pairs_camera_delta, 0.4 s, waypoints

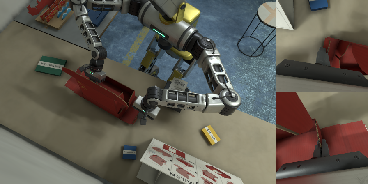R -253 -16 1089, -31 82 49, -85 -46 24, 3. L 11 114 966, -25 48 84, -84 -54 6, 0. Base. Camera 990, -1 -43 -90

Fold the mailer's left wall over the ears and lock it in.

R: position x=-1 y=+6 z=+15 rotation rx=+0.1 ry=-0.1 rz=+0.8 grip=-2 | L: position x=-30 y=-12 z=+1 rotation rx=-4.0 ry=+5.5 rz=-2.2 grip=+1 | base forward=+0 left=+0 turn_left=+0.0
